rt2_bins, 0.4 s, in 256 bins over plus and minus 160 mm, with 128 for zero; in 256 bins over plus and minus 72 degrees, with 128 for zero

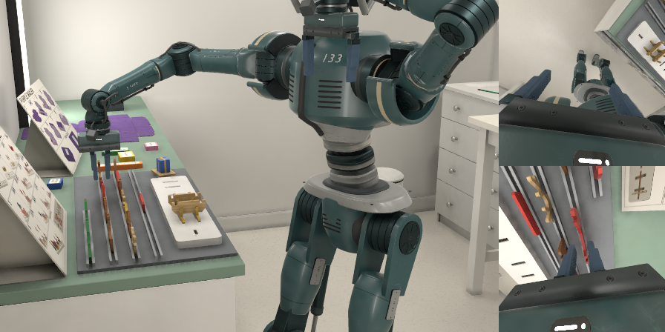R 425 -524 95, -1 0 -100, 91 -41 -1, 22. L 236 166 431, 0 0 -100, 0 -100 0, 110. Base. Camera 1205 1122 620, -60 -75 -27, -78 62 -1

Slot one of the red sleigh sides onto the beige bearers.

0 128 128 90 129 128 128 204 128 128 128 128 128 128 0 128 128 128
